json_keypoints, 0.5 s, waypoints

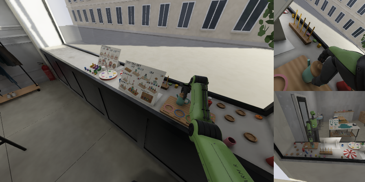R 764 -136 116, 1 0 -100, 100 4 1, 65, tips 15 7 124, 24 86 125, 6 86 125, -10 40 65. Base. Camera 130 29 599, 73 26 -63, 34 -94 0
{"arm": {"points": [762.9, -135.4, 236.0, 721.3, -137.5, 115.8, 805.9, -133.8, 116.3], "thumb": [14.8, 6.7, 124.4], "index": [23.7, 86.5, 125.4], "middle": [6.1, 86.3, 125.1], "ring": [-10.0, 40.2, 65.0]}, "base": [0.0, 0.0, 0.000]}

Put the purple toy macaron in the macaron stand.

{"arm": {"points": [748.0, -149.4, 267.9, 706.2, -161.7, 148.3, 790.8, -153.6, 148.1], "thumb": [14.9, 6.8, 124.5], "index": [23.6, 86.0, 125.3], "middle": [6.0, 86.5, 125.1], "ring": [-10.0, 40.2, 65.5]}}
